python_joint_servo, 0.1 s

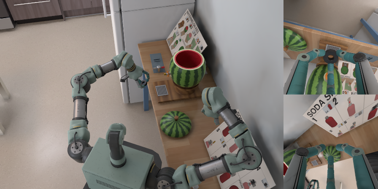R joints 142 58 -102 111 -120 132 34, 419 -338 1110, 32 -11 -94, -80 50 -33, 33, tips 0 -25 146, 21 12 146, -21 12 146. L joints 105 30 -96 72 -95 85 91, 643 126 954, 22 -36 -90, 29 91 -30, 34, tips 0 25 146, 22 -12 146, -22 -13 146. Torso joints 227. Base. Camera -492 -344 2286, 60 25 -76, 36 -93 -3
right.servo_j([2.480, 1.011, -1.777, 1.932, -2.099, 2.299, 0.589])
right.gripper.move(0.033)
right.move_thumb(0.000, -0.025, 0.146)
right.move_index(0.021, 0.012, 0.146)
right.move_middle(-0.021, 0.012, 0.146)
left.servo_j([1.837, 0.525, -1.671, 1.254, -1.664, 1.485, 1.596])
left.gripper.move(0.034)
left.move_thumb(0.000, 0.025, 0.146)
left.move_index(0.022, -0.012, 0.146)
left.move_middle(-0.022, -0.013, 0.146)
torso.move(0.227)
base.move(0.000, 0.000, 0.000)

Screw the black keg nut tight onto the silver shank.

right.move_thumb(0.000, -0.024, 0.146)
right.move_middle(-0.022, 0.012, 0.146)
left.servo_j([1.684, 0.661, -1.491, 1.383, -1.610, 1.193, 1.720])
left.gripper.move(0.020)
left.move_thumb(0.000, 0.013, 0.142)
left.move_index(0.008, -0.004, 0.140)
left.move_middle(-0.009, -0.005, 0.140)
